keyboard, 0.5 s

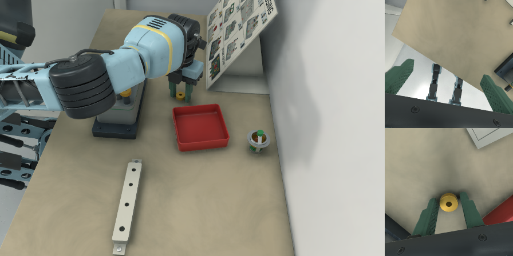R -2 646 703, 1 100 0, 90 -1 -43, 37. L -217 428 1009, 0 100 0, 34 0 -94, 110. Base. Camera 661, 4 75 66, 100 -5 0

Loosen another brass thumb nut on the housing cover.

R> r36 e20
